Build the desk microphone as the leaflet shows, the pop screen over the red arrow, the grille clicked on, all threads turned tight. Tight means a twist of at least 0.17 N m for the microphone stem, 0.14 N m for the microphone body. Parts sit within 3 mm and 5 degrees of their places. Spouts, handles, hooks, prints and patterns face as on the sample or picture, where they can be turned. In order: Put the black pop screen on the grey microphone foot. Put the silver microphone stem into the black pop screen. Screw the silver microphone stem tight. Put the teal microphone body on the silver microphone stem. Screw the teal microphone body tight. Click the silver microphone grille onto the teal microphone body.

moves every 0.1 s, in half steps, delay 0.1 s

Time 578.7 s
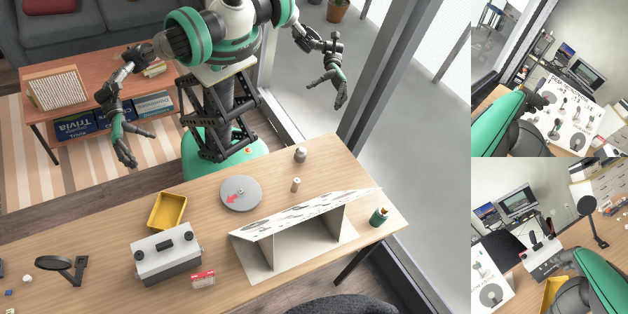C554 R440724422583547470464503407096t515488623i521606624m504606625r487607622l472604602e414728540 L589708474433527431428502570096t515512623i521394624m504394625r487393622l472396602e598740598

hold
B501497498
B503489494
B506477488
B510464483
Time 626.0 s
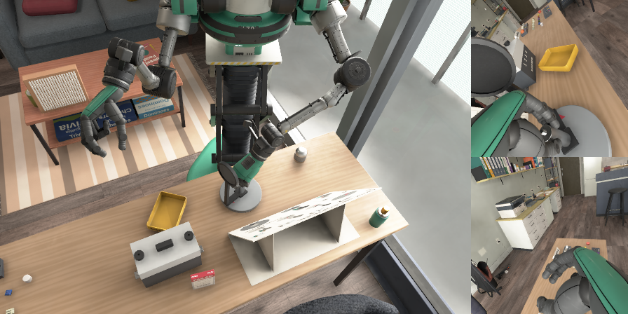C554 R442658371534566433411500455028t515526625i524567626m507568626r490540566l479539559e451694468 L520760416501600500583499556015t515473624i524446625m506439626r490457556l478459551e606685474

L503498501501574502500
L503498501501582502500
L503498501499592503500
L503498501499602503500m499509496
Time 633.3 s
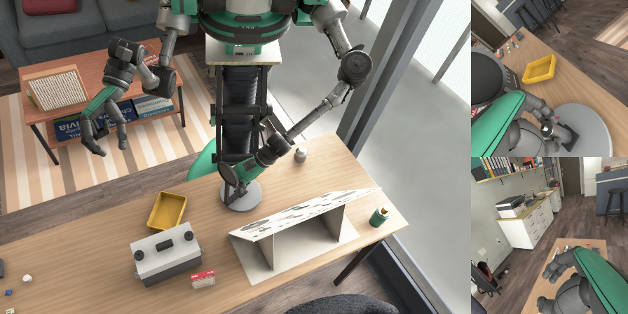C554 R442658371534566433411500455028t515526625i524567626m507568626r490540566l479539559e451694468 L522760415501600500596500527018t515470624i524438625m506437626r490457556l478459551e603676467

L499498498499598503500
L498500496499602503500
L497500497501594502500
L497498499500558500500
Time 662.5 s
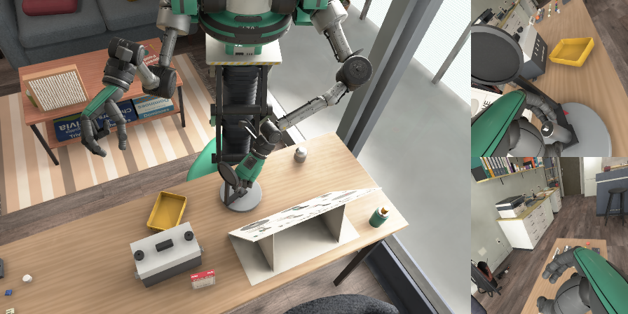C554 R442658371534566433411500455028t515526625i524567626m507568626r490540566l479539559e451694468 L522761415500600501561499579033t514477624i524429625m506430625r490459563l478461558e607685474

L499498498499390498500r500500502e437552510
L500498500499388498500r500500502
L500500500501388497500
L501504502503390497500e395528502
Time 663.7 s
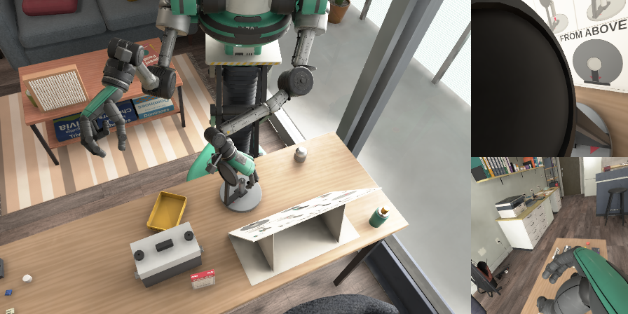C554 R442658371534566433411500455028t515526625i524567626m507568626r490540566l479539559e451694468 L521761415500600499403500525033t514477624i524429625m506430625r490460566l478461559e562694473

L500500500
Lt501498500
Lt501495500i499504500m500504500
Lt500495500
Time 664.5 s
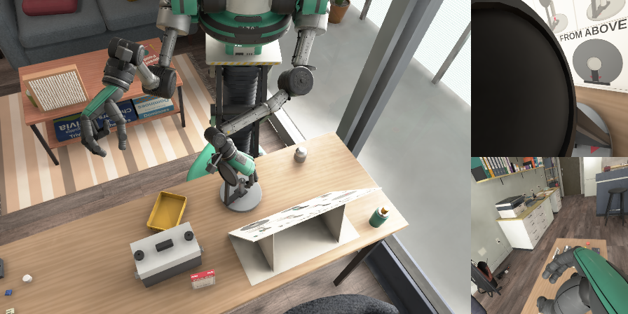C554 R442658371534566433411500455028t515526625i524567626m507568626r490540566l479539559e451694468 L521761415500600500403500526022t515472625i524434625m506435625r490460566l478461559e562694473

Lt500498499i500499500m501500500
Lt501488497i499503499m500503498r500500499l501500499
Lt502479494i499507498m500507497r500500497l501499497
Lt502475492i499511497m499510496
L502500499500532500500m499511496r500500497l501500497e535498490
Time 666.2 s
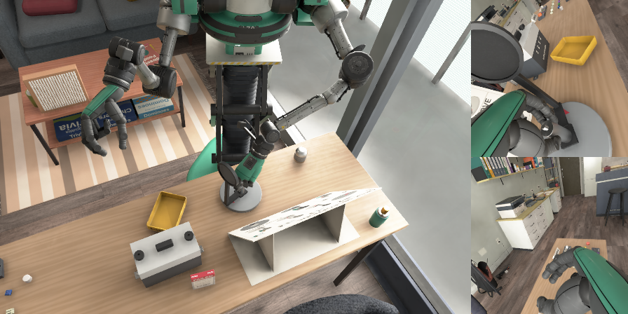C554 R442658372534566433411500455028t515526625i524567626m507568626r490540566l479539559e451694468 L522761415501600501568499573016t516469624i524437625m505438625r490458557l478458551e605677468

L500506500501548502500e479454476
L500506500500548500500
L499504498500548500500
L499504498499552503500
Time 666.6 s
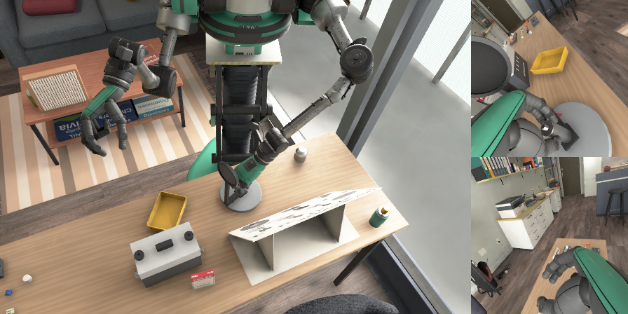C554 R442658372534566433411500455028t515526625i524567626m507568626r490540566l479539559e451694468 L522761415501600500589499546016t516469624i524437625m505438625r490457556l478458551e602667464

L499504498499556503500
L499504498501558502500
L497504497501558502500
L497504499501558502500
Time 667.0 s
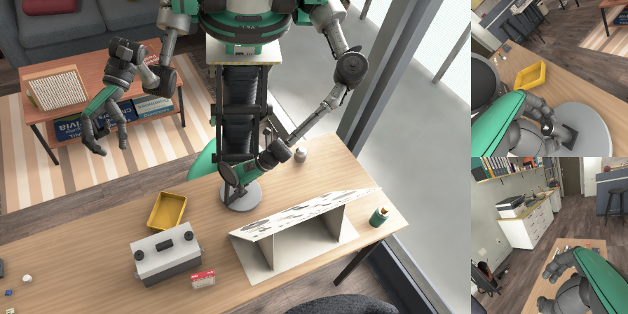C554 R442658372534566433411500455028t515526625i524567626m507568626r490540566l479539559e451694468 L522761414501600500600499510016t516469624i524437625m505438625r490457556l478458551e600675466

L497502499499542503500t499477491
hold
L497502499500506500500
hold
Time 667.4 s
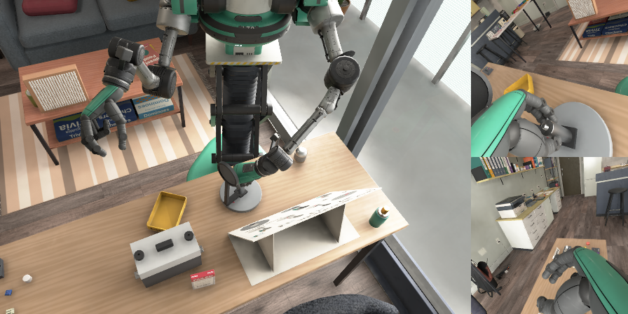C554 R442658371534566433411500455028t515526625i524567626m507568626r490540566l479539559e451694468 L522761414500600500599500487016t517468624i524437625m505438625r490457556l478458551e595679466

hold
L496502500501518502500
L496502500501536502500
L496502500501544502500
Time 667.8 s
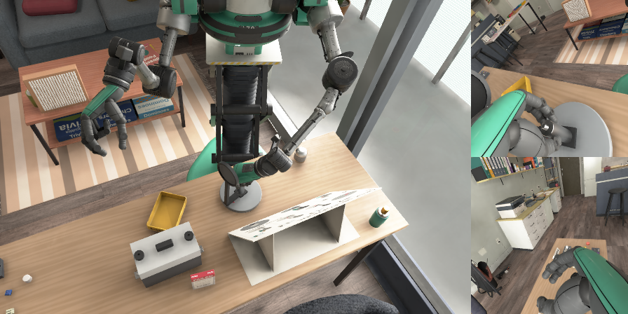C554 R442658372534566433411500455028t515526625i524567626m507568626r490540566l479539559e451694468 L522761414500600500598500478016t516468624i524437625m505438625r490457556l478458551e593679465

L496504500500546500500
L496504500500546500500
L496504500500544500500t498478492m501509496
L496504500501528502500
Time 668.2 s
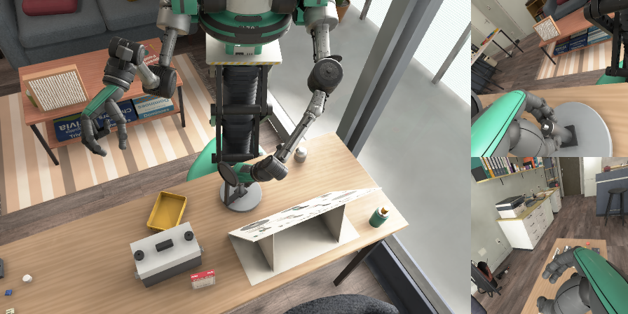C554 R442658372534566433411500455028t515526625i524567626m507568626r490540566l479539559e451694468 L522761414500600500586500449016t516468624i524437625m505438625r490457556l478458551e581680464

hold
hold
L496504502500502500500
L496502502500500500500t498483494i498508497m500507497
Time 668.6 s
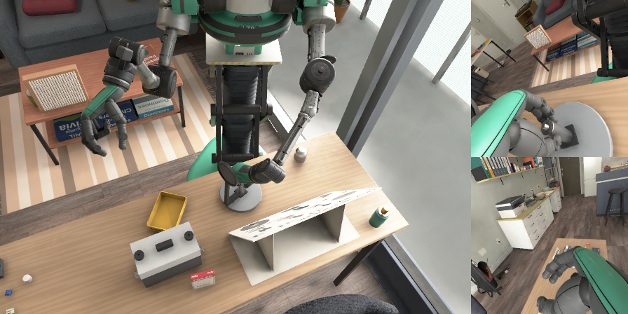C554 R442658372534566433411500455028t515526625i524567626m507568626r490540566l479539559e451694468 L522761414500600501582500442016t516468624i524437625m507437625r490457556l478458551e575680463

L496500502500492500500t499494498i499503499m500503499
L497498503500484500500t500501500i500499500m500499500e536494498
L496498502500478500500t500501500i500499500m500499500
L498498501500478500500t500501500i500498500m500498500
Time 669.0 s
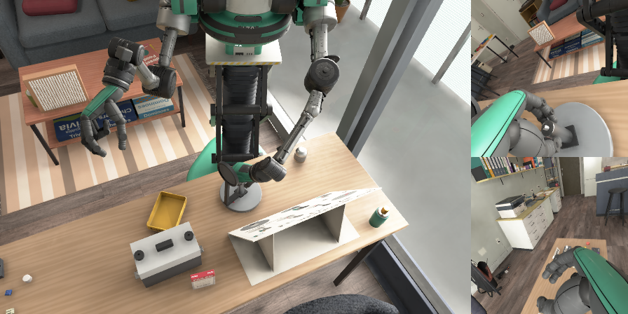C554 R442658371534566433411500455028t515526625i524567626m507568626r490540566l479539559e451694468 L522761414500600500586500448020t516471624i524436625m507436625r490457556l478458551e578680463

L499498503501480502500t500501500i500497500m500497500
L499498503500478500500t500505500i500494500m500494500r500501501l500501501
L500500500500450500500t500505500i500496501r500501504l500501504
L502500499499420498500t500505500l500501503e587486512
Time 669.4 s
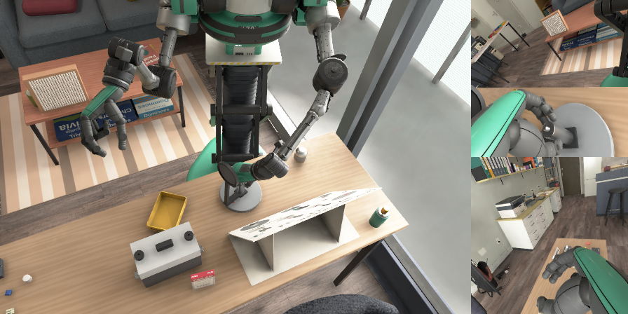C554 R442658371534566433411500455028t515526625i524567626m507568626r490540566l479539559e451694468 L521761414501600500593500463028t516475624i524431625m507432625r490458557l478459552e585680464

L503498501500412500500t499502500i499499500r500501507l501501506
L501496502500418500500m500499501l501501504e558454500
L499500503500428500500t500499500r500501505l501501504
L499500503500440500500t500499500r500500502e508436482
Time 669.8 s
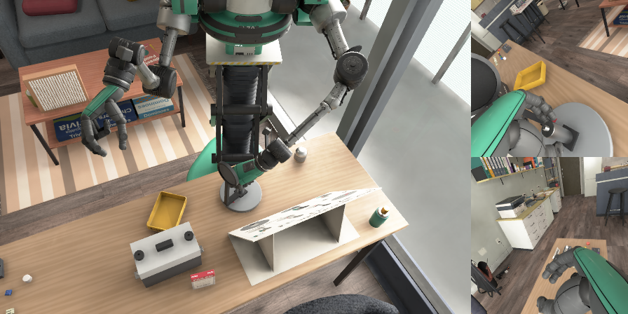C554 R442658371534566433411500455028t515526625i524567626m507568626r490540566l479539559e451694468 L522761414501600500598499521033t515478624i524430625m507429625r490459564l479461558e600675466

L499502503500450500500r500500501
L500500500500456500500e495462489
L501500502503458501500e513508506
L502498499501456502500
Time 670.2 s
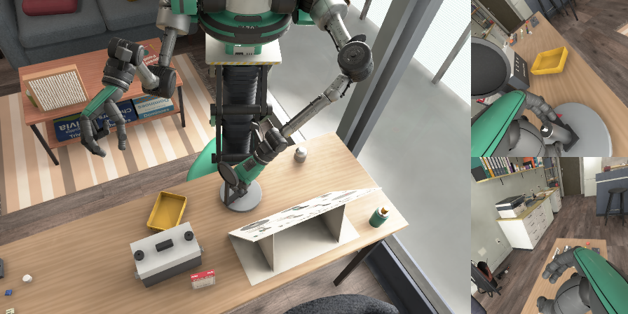C554 R442658371534566433411500455028t515526625i524567626m507568626r490540566l479539559e451694468 L521761415500600500585500553033t515477624i523430625m507429626r490460566l479461559e600664462

L503496497499440498500
L500496496499424498500
L500496496498432501500
L500498496498462501500
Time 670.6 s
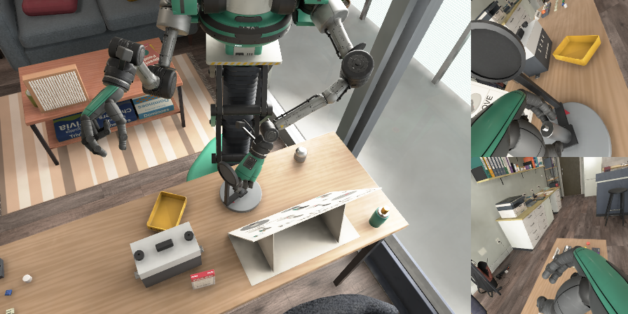C554 R442658371534566433411500455028t515526625i524567626m507568626r490540566l479539559e451694468 L521761415500600501555499583033t515477624i523429625m507429626r490460566l479461559e605674467

L501500497
hold
hold
hold
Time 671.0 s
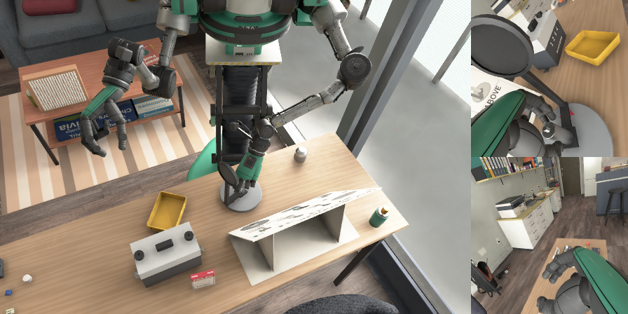C554 R442658371534566433411500455028t515526625i524567626m507568626r490540566l479539559e451694468 L522761414500600500547500588033t515477624i523429625m507429626r490460566l479461559e604678469

hold
L501500502
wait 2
L501500502
hold
Lt500497500i500501500m500504499
Lt500495500i500503500m500506499
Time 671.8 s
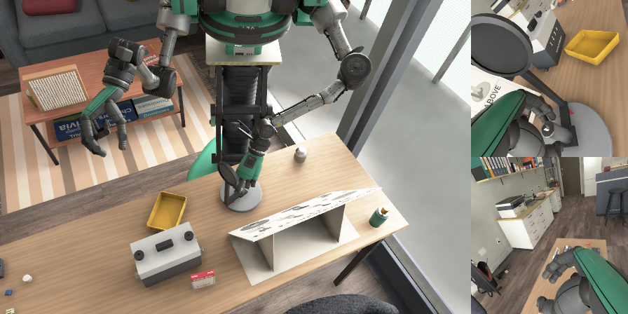C554 R442658371534566433411500455028t515526625i524567626m507568626r490540566l479539559e451694468 L522761415500600500547500588033t515477624i523430625m507429626r490460566l479461559e605678469

Lm500505500
Lt500496500i500504500m500504500
Lt500496500i500503500m500504500
Lt500496500i500504500m500505500
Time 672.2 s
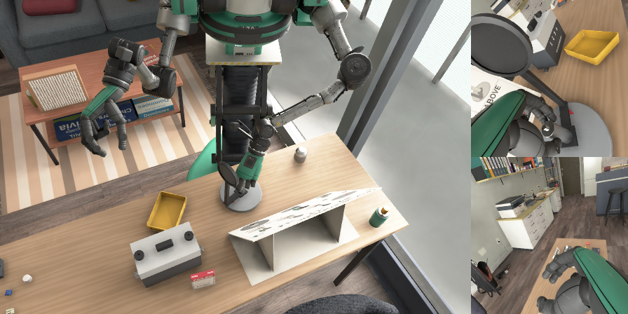C554 R442658371534566433411500455028t515526625i524567626m507568626r490540566l479539559e451694468 L522761415500600501547500588022t515472624i523433625m507436625r490460566l479461559e605678469

Lt500501500i500504500m499500500
Lm500499500
Lt500494499i500501500m500503499
Lt501485496i499504498m500508497r500500498l500500498
L500500500500504500500t501484496i499505498r500500497
L500502500500522500500t501484495i499507498m499508497l501500497
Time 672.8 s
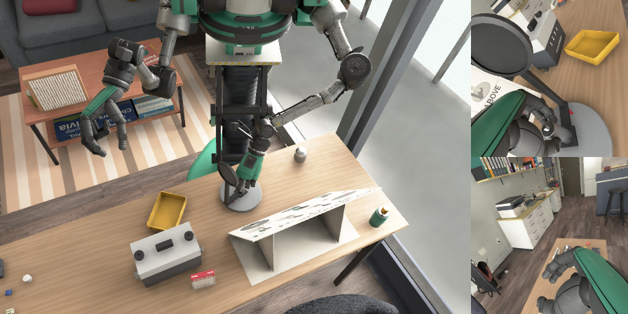C554 R442658371534566433411500455028t515526625i524567626m507568626r490540566l479539559e451694468 L522761415500600501547500588018t515470624i523436625m506438625r490460565l479461558e605678469

L498502501500540500500t501483495r500500497e502470488
L499504503500550500500m500508497r500500497l501499497
L497506503500552500500t500481494i499509498m500509497
L497506503500550500500t500479493i499510497m500510496r500500497l500500498
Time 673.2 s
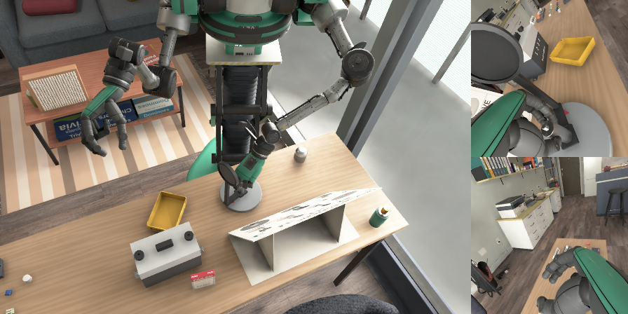C554 R442658371534566433411500455028t515526625i524567626m507568626r490540566l479539559e451694468 L522761415500600500569500572017t517469624i524436625m506438625r490460561l479460555e605673467

L498506505502546499500t500477492i498511497m500511496l500500498
L497504503500534500500r500499497l500500498
Ll500499498
Lt498477491i499510496
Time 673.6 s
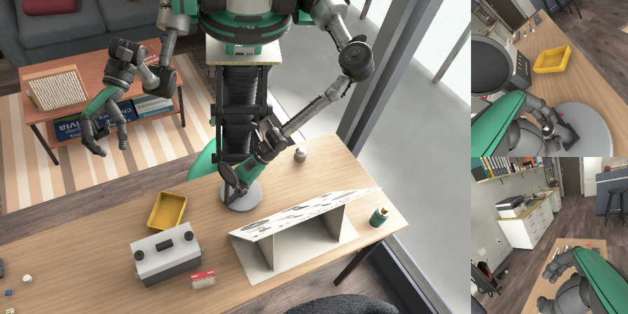C554 R442658371534566433411500455028t515526625i524567626m507568626r490540566l479539559e451694468 L522761414500600499586500551016t518470624i523437625m505440625r490459558l479460553e601664462

Lr499499499l500499499
hold
L498506505502512499500t496477492r500499499l500499499
L498504505502526499500
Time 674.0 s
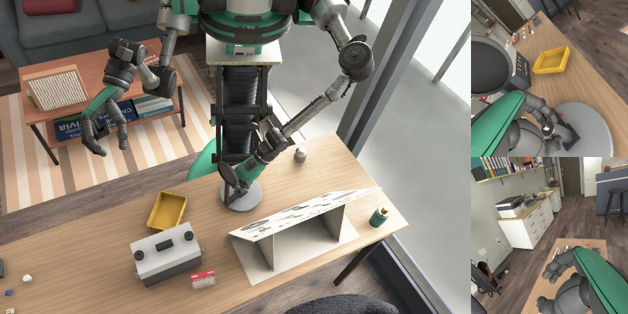C554 R442658371534566433411500455028t515526625i524567626m507568626r490540566l479539559e451694468 L522761414500600499586500551016t518469624i524437625m506439625r490458557l478459551e601664462

L496504506503538501500
L496504506503542501500
L498502505501532502500
L496504506501518502500t494477492m500509496r499499500
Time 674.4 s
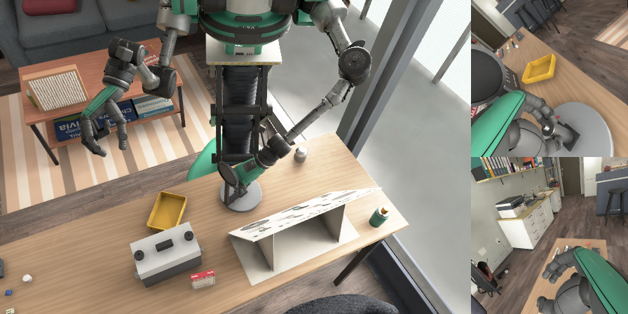C554 R442658371534566433411500455028t515526625i524567626m507568626r490540566l479539559e451694468 L522761414500600499596500529016t519469624i524437625m505440625r490458556l478458551e601669464

hold
hold
L496502506t494479492
Lt496490497i499505499m501504498
Lt500501500i500499500m501500500
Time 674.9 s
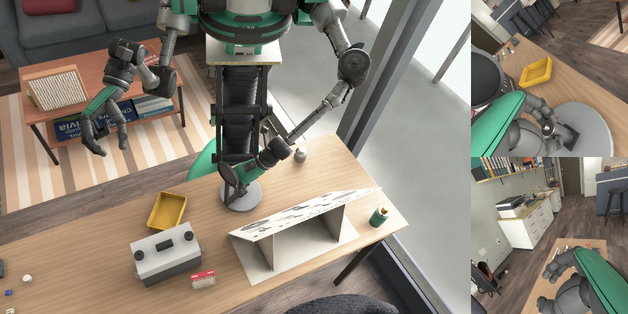C554 R442658371534566433411500455028t515526625i524567626m507568626r490540566l479539559e451694468 L522761414500600499597501525016t519469624i524437625m505440625r490457556l478458551e602672465

L496500506m500499500
L496500506502500499500t500501500i500498500m500498500
Lt500501500i500497500m499498500
L499498503t500502500i500496500m500497500
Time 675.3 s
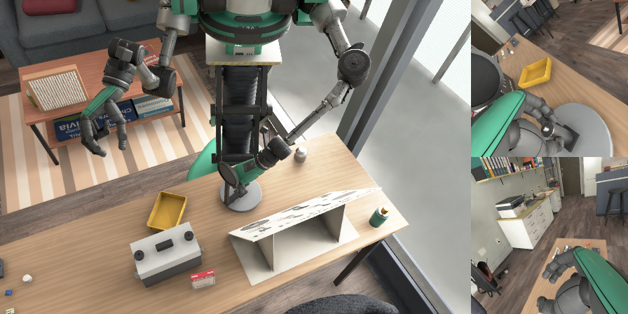C554 R442658371534566433411500455028t515526625i524567626m507568626r490540566l479539559e451694468 L521761414500600500597500525020t520472624i524435625m505438625r490457556l478458551e601672465

Lt498509500i500491501m500488500r500500503l500501501
L502494499t497514500i500486501m501484500r500502506l501502505
L502476499t497517500i500482500m501482500r500501503l500501504
L502456499t497513500m501487500r501503504l501501506
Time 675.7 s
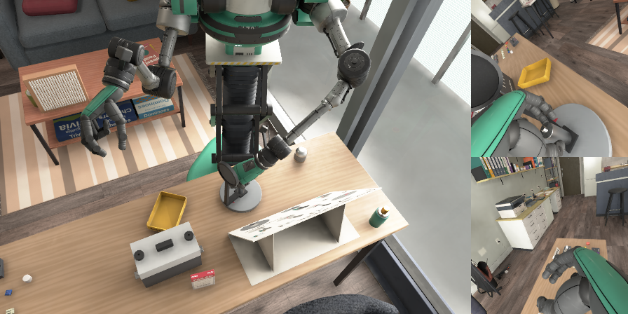C554 R442658371534566433411500455028t515526625i524567626m507568626r490540566l479539559e451694468 L521761415500600500597500525039t518480625i524425626m505427625r490458559l478460552e601672465

L510446492t498507500i500494500r500501505
L524446484i500499500l501501504
L545440473r500500502e533468508
L566432467r500500501e542464513
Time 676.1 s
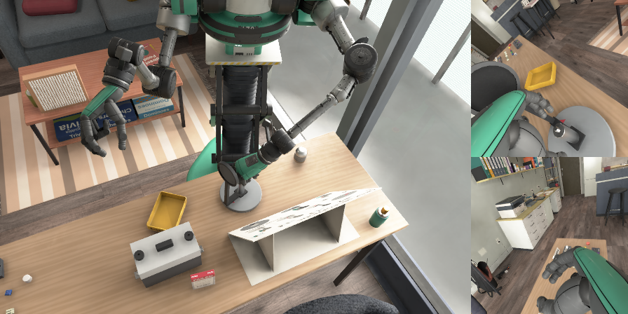C554 R442658371534566433411500455028t515526625i524567626m507568626r490540566l479539559e451694468 L523751413500600500597500525064t515493625i524413625m506414625r490460565l479461559e605667465

L578426464500492500500
L583428464500480500500
L583430466501470497500
L586432467501466497500
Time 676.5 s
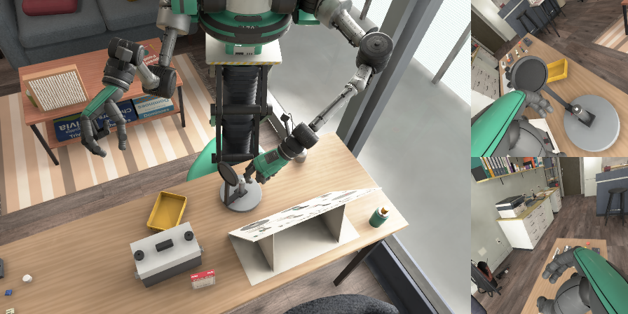C554 R442658371534566433411500455028t515526625i524567626m507568626r490540566l479539559e451694468 L538737406500600500595501531064t515493625i524414625m506414625r490460566l479461560e615659469

L586434467502462499500e548454532
L589438468500462500500e544456534
L590440468500462500500e541460537
L593440469500462500500
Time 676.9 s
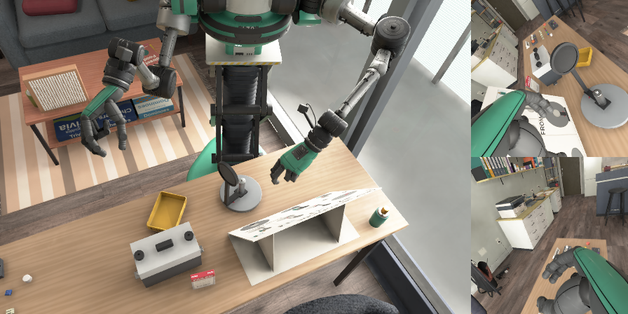C554 R442658371534566433411500455028t515526625i524567626m507568626r490540566l479539559e451694468 L556723400500600500584500554064t515493625i524414625m506414625r490460566l479461560e625650476

L596444470502460499500
L598448469501460497500
L598454471501462497500
L601458472499462498500e522480528
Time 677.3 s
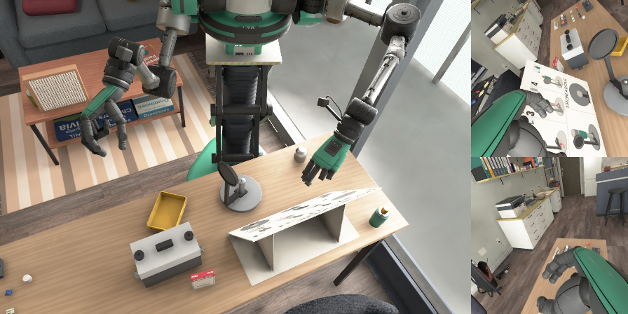C554 R442658371534566433411500455028t515526625i524567626m507568626r490540566l479539559e451694468 L576711394500600500566500575064t515493625i524414625m506414625r490460566l479461560e632645483

L603462471499462498500e518482527
L605466472500462500500e513484523
L609480475502462499500e510494515
L611488476500460500500e510498515
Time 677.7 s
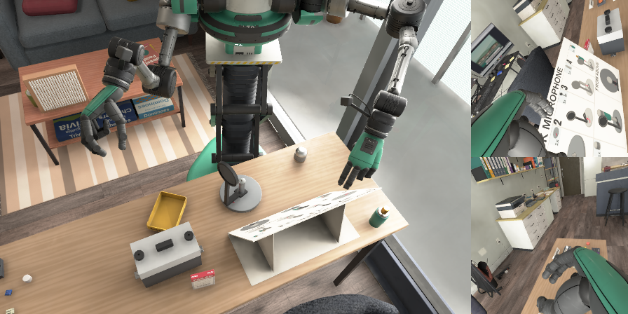C554 R442658371534566433411500455028t515526625i524567626m507568626r490540566l479539559e451694468 L597704389500600500543500590064t515493625i524414625m506414625r490460566l479461560e636641488

L610504479499460498500e509504511
L610520484499462498500e506506509
L601542489499462498500
L591560495499462498500
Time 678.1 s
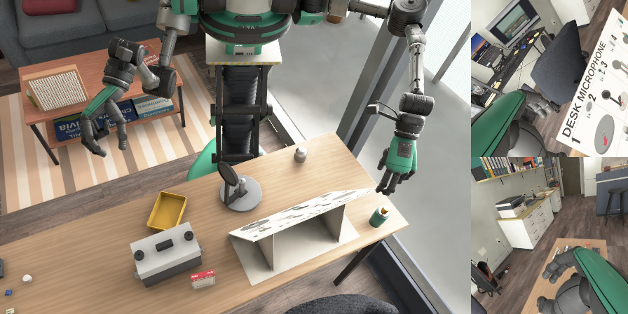C554 R442658371534566433411500455028t515526625i524567626m507568626r490540566l479539559e451694468 L620704385500600500517500599064t515493625i524414625m506414625r490460566l479461560e637642491

L576580501500460500500
L562592505500460500500
L547604509499460498500e491522482
L532608511499462498500e487530479
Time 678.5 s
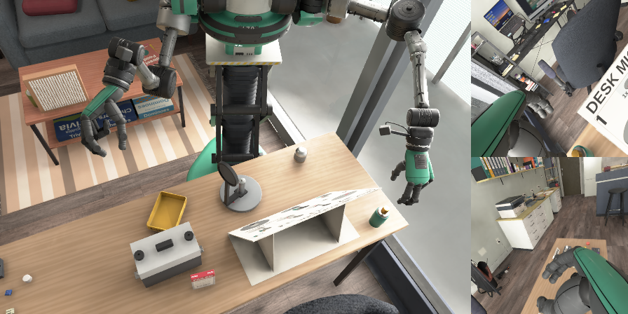C554 R442658371534566433411500455028t515526625i524567626m507568626r490540566l479539559e451694468 L636719386499600500489500599064t515493625i524414625m506414625r490460566l479461560e637646490

L520608511499464498500e485540478
L511604511500466500500
L506584509500478500500
L502560504
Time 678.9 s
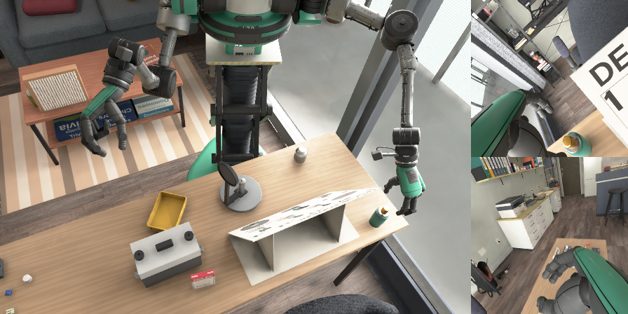C554 R442658371534566433411500455028t515526625i524567626m507568626r490540566l479539559e451694468 L642741388500600500464500593064t515493625i524414625m506414625r490460566l479461560e634653486

L501532502499498498500
hold
hold
hold
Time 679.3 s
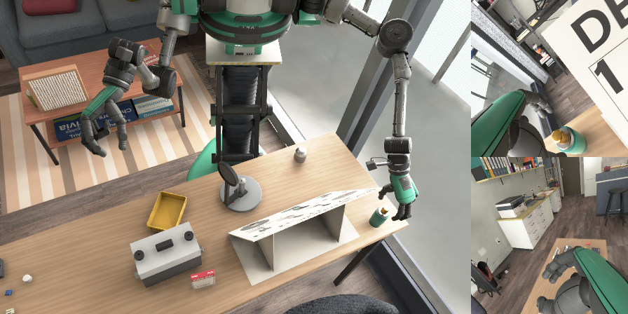C554 R442658371534566433411500455028t515526625i524567626m507568626r490540566l479539559e451694468 L642749388500600500460500592064t515493625i524414625m506414625r490460566l479461560e632657484

hold
hold
L500498500
hold
L500498500
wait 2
L502520504i500501500
L502540510t500493500i500504500m500503500r500500499l500500499
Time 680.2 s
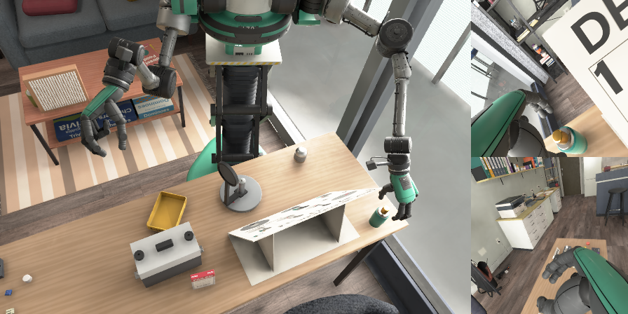C554 R442658371534566433411500455028t515526625i524567626m507568626r490540566l479539559e451694468 L642749388500600500460500592064t515493625i524414625m506414625r490460566l479461560e632657484

L502554510t500499500i500502500m500502500r500500501l500499500
L502554506t500496500i500503500m500503500r500499500l500499500
L502552504t501487499i499508500m500508499r500499498l500500498
L501544502t500500499i500501500m500501500r500500501l500501500e479522485
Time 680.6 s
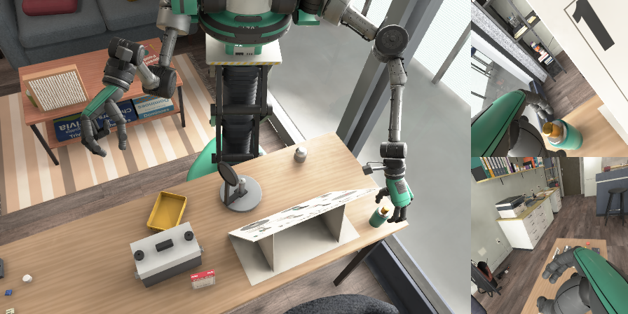C554 R442658371534566433411500455028t515526625i524567626m507568626r490540566l479539559e451694468 L642758390500600500461500592058t515490625i524416625m506416625r490460566l479460559e630662482

L500526500t500504500i500498500r500501501
Lt499507500
hold
hold
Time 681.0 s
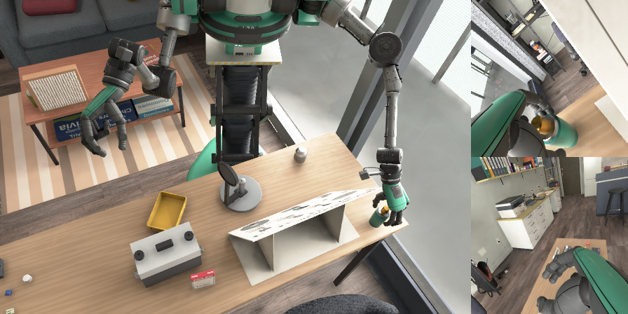C554 R442658371534566433411500455028t515526625i524567626m507568626r490540566l479539559e451694468 L642764390500600500461500592057t515489624i524417625m506417625r490460566l478461559e627666480

Lt500496500i500503500m500503500
Lt500494500i500505500m500505500
Lt500494500i500505500m500505500
Lt500495500i500505500m500505500
Lt500496500i500505500m500505500
